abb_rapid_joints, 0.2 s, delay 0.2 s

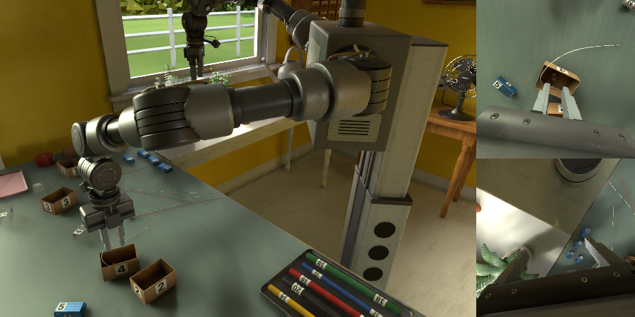R joints 127 41 -128 96 -76 26 139, 535 -375 341, 0 0 -100, 0 100 0, 110. L joints 87 28 -113 66 -66 7 -97, 614 318 87, 1 0 -100, -73 -68 -1, 23. Torso joints 783. Base. Camera 250 924 654, 8 -89 -46, -100 -9 1
T_ROB_R: MoveAbsJ [127.5,40.6,-128.0,96.0,-75.6,26.2,139.4], vmax, fine, tool0;
T_ROB_R: g_MoveTo 110.0;
T_ROB_L: MoveAbsJ [87.3,28.4,-112.9,66.4,-66.3,6.9,-97.1], vmax, fine, tool0;
T_ROB_L: g_MoveTo 23.4;
Set_torso [782.6];
Set_base [0.0,0.0,0.0];

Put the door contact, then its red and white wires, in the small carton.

T_ROB_R: MoveAbsJ [127.5,40.7,-128.0,96.1,-75.6,26.2,139.4], vmax, fine, tool0;
T_ROB_L: MoveAbsJ [85.0,29.0,-105.2,66.2,-71.7,2.8,-45.2], vmax, fine, tool0;
T_ROB_L: g_MoveTo 15.0;
Set_base [0.3,0.0,0.0];
